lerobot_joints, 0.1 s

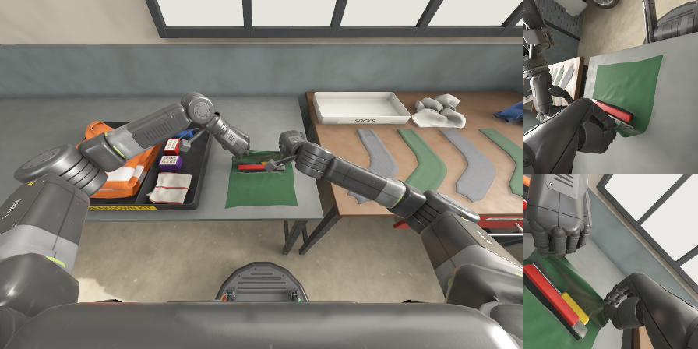R joints 52 35 -65 116 10 -72 56, 521 -82 90, 36 0 -93, 90 25 35, 0, tips 18 46 122, 22 57 127, 8 53 126, -13 47 122, -27 49 110. L joints 74 35 -74 90 90 -69 -81, 519 89 83, 46 0 -89, 50 83 26, 0, tips 15 -49 121, 23 -58 128, 2 -49 125, -13 -47 122, -28 -49 109. Torso joints 280. Base. Head 0 52. Camera 92 0 559, 57 0 -82, 0 -100 0
{"right_j1.pos": 51.7, "right_j2.pos": 35.0, "right_j3.pos": -64.6, "right_j4.pos": 115.8, "right_j5.pos": 9.9, "right_j6.pos": -72.5, "right_j7.pos": 55.7, "right_grip.pos": 0, "right_thumb_x.pos": 18.3, "right_thumb_y.pos": 46.0, "right_thumb_z.pos": 121.7, "right_index_x.pos": 22.5, "right_index_y.pos": 57.2, "right_index_z.pos": 127.0, "right_middle_x.pos": 8.2, "right_middle_y.pos": 53.2, "right_middle_z.pos": 125.9, "right_ring_x.pos": -12.6, "right_ring_y.pos": 46.9, "right_ring_z.pos": 122.1, "right_little_x.pos": -27.2, "right_little_y.pos": 49.0, "right_little_z.pos": 109.6, "left_j1.pos": 73.5, "left_j2.pos": 34.8, "left_j3.pos": -73.9, "left_j4.pos": 90.0, "left_j5.pos": 89.5, "left_j6.pos": -68.5, "left_j7.pos": -81.5, "left_grip.pos": 0, "left_thumb_x.pos": 15.4, "left_thumb_y.pos": -48.8, "left_thumb_z.pos": 121.0, "left_index_x.pos": 22.9, "left_index_y.pos": -58.0, "left_index_z.pos": 127.6, "left_middle_x.pos": 1.6, "left_middle_y.pos": -49.5, "left_middle_z.pos": 125.2, "left_ring_x.pos": -12.7, "left_ring_y.pos": -47.2, "left_ring_z.pos": 121.9, "left_little_x.pos": -28.0, "left_little_y.pos": -49.5, "left_little_z.pos": 109.3, "t1.pos": 279.9, "forward.pos": 0.0, "left.pos": 0.0, "turn_left.pos": 0.0, "pan.pos": 0.1, "tilt.pos": 52.0}

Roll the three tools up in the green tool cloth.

{"right_j1.pos": 48.0, "right_j2.pos": 36.1, "right_j3.pos": -65.9, "right_j4.pos": 119.1, "right_j5.pos": 1.0, "right_j6.pos": -71.5, "right_j7.pos": 58.6, "right_grip.pos": 0, "right_thumb_x.pos": 21.6, "right_thumb_y.pos": 80.8, "right_thumb_z.pos": 99.0, "right_index_x.pos": 18.8, "right_index_y.pos": 27.7, "right_index_z.pos": 112.0, "right_middle_x.pos": 5.2, "right_middle_y.pos": 39.9, "right_middle_z.pos": 118.5, "right_ring_x.pos": -12.6, "right_ring_y.pos": 47.3, "right_ring_z.pos": 122.1, "right_little_x.pos": -27.5, "right_little_y.pos": 49.4, "right_little_z.pos": 109.6, "left_j1.pos": 72.4, "left_j2.pos": 37.7, "left_j3.pos": -75.2, "left_j4.pos": 97.9, "left_j5.pos": 82.7, "left_j6.pos": -64.7, "left_j7.pos": -79.3, "left_grip.pos": 0, "left_thumb_x.pos": 21.4, "left_thumb_y.pos": -82.4, "left_thumb_z.pos": 98.1, "left_index_x.pos": 18.1, "left_index_y.pos": -24.9, "left_index_z.pos": 111.3, "left_middle_x.pos": 5.5, "left_middle_y.pos": -38.1, "left_middle_z.pos": 118.7, "left_ring_x.pos": -12.7, "left_ring_y.pos": -47.2, "left_ring_z.pos": 121.9, "left_little_x.pos": -27.8, "left_little_y.pos": -50.1, "left_little_z.pos": 109.2, "t1.pos": 279.9, "forward.pos": 0.0, "left.pos": 0.0, "turn_left.pos": 0.0, "pan.pos": 0.1, "tilt.pos": 52.0}
